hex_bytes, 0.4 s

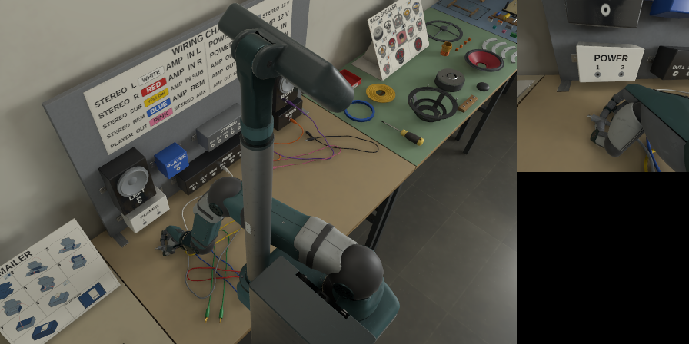R -340 1328 760, -57 80 -17, -28 0 96, 1, tips 19 34 106, 19 56 108, 7 45 64. Base. Camera 1326, 0 77 64, 100 0 0

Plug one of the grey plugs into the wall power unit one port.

8107FF80779A8F386FFFF8008008008008127FE8007F381B800800800
